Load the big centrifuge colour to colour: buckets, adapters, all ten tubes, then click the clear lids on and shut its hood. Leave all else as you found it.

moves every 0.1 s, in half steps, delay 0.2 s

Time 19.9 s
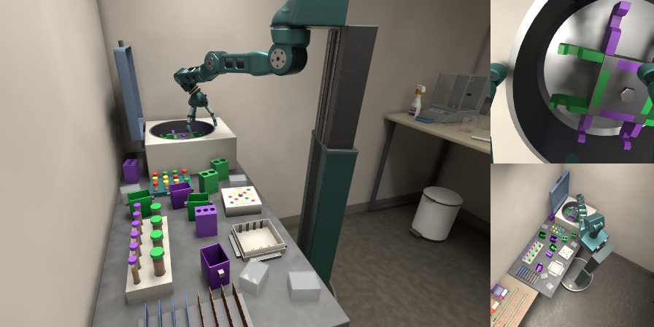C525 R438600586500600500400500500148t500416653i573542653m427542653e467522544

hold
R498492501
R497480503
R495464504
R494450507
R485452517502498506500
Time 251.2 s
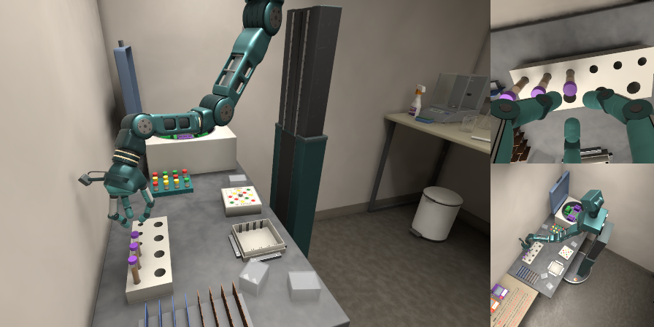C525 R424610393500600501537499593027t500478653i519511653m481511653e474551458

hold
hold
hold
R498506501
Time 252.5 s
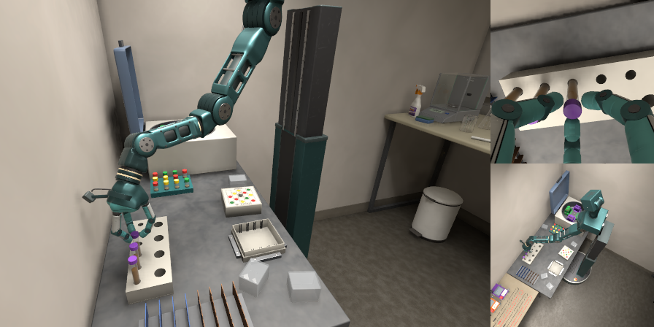C525 R424621392500600500536501593022t500481653i517510653m483510653e473550457

Rt500503499i496498498m504498498
Rt500506496i492495495m508495495
Rt500509494i488493492m512493492
R500498500t500509495
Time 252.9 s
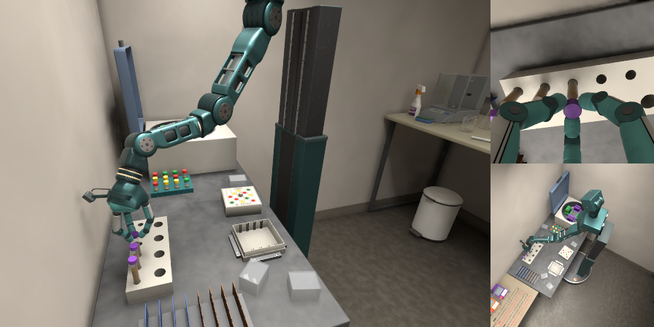C525 R424620392499600499536501593017t500484654i515508654m485509654e473550457

R500488500t500508496i489494494m511494494
R500472500
R500450500
R501434502
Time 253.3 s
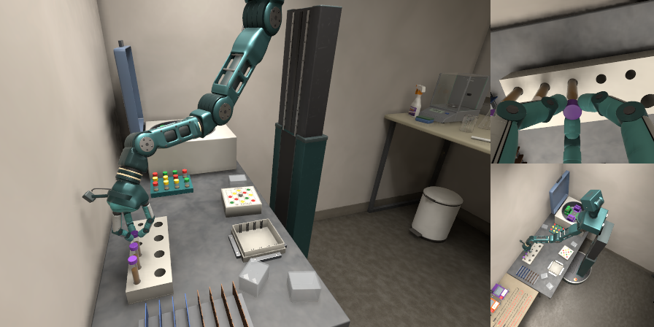C525 R424620392499600499536501593015t500484652i514508652m486508652e474550458

R500426511
R499426524502502499500
R498430548502506499500
R497438574500510500500
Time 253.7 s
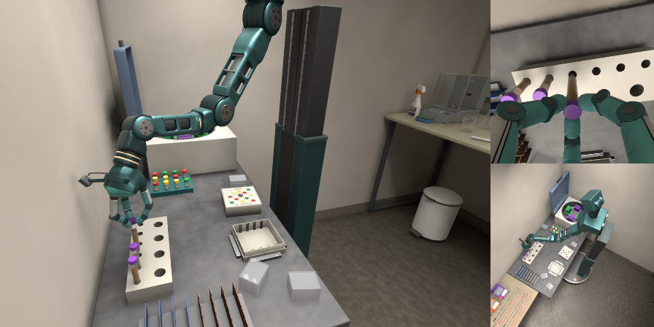C525 R424607393499600499536501593015t500484652i514508652m486508652e475551459

R495448601500512500500
R492454621501514497500
R492460632501516497500
R491466635502516499500
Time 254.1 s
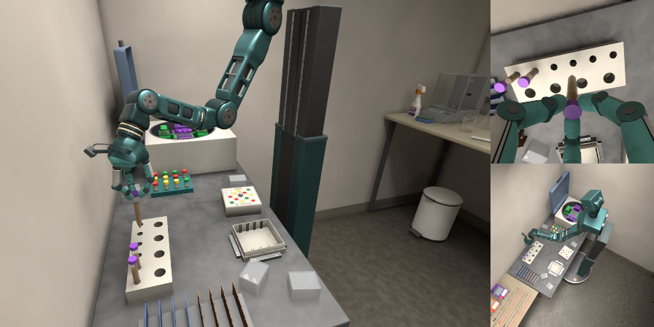C525 R423594407499600499542502591015t500484652i514508652m486508652e477556467

R491470635502516499500
R492472637502518499500
R490474637502518499500
R490474637502518499500
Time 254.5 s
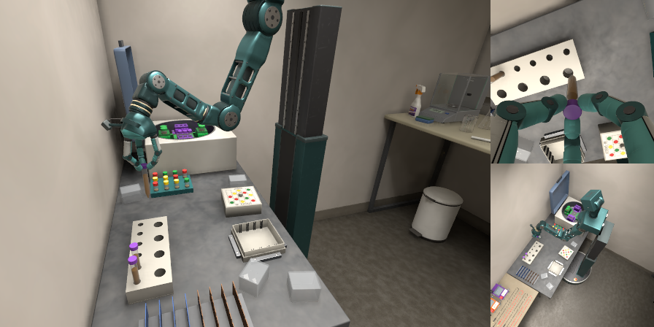C525 R421586438499600499553501585015t500484652i514508652m486508652e480562483

R488476638502518499500
R488478638501518497500
R488478638501518497500
R488476638502518499500
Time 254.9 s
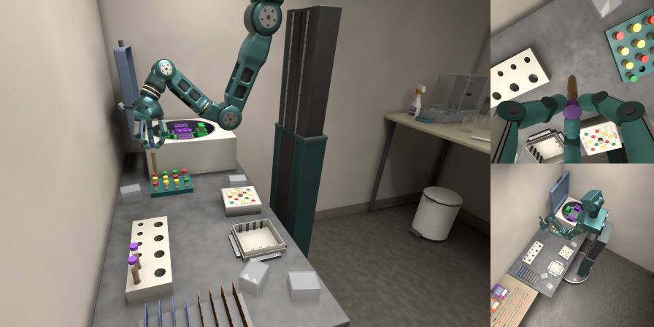C525 R419581463499600499563501578015t500484652i514508652m486508652e481564490

R490476639502520499500
R490476637500520500500
R490476637500518500500
R490478637500518500500
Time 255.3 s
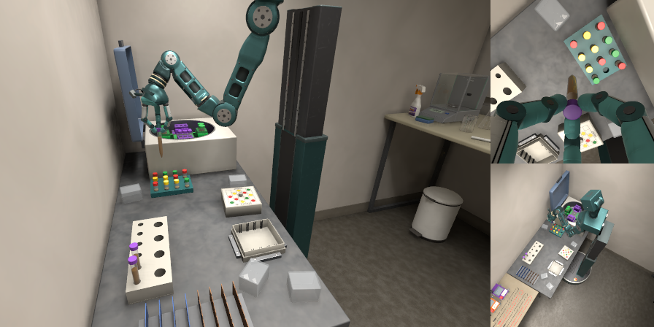C525 R416576491500600499573501569015t500484652i514508652m486508652e478563500

R490480637501518502500
R490482637501518502500
R492480637503518501500
R495478635503516501500
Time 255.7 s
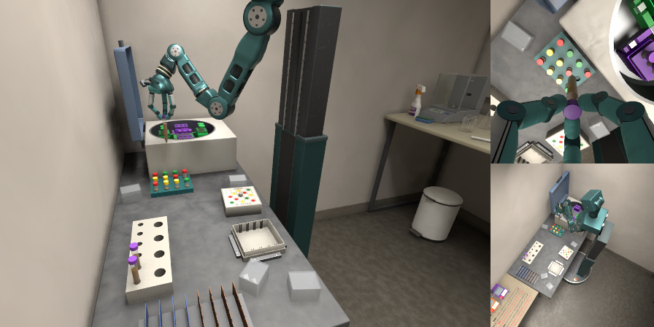C525 R414571520499600498581502558015t500484652i514508652m486508652e473559513

R500478636502514499500
R505480638502514499500
R509484638502514499500
R511488637502514499500
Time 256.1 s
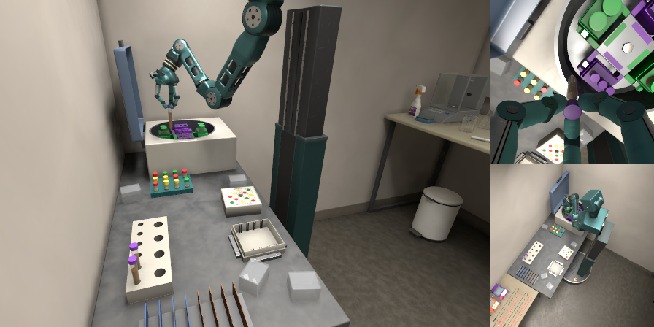C525 R413567552499600498588502548015t500484652i514508652m486508652e469551532

R510494636502514499500
R510502634502514499500
R508512619502512499500
R507522600502510499500
